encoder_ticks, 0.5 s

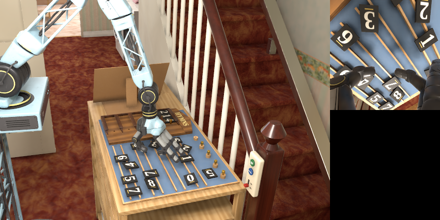R joints 8 39 -2 123 -1 14 25, 603 -103 61, 7 -4 -100, 82 -56 8, 46, tips 0 -36 158, 30 122 159, 0 34 160, -30 122 159. Torso joints 638. Camera 387 -1372 936, 18 87 -46, 98 -19 3
2138,2489,2021,3447,2041,2209,2334,46,0,-36,158,30,122,159,0,34,160,-30,122,159,638

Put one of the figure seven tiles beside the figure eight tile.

2168,2512,1935,3417,2208,2260,2590,47,0,-35,158,30,125,157,0,34,160,-30,126,156,638
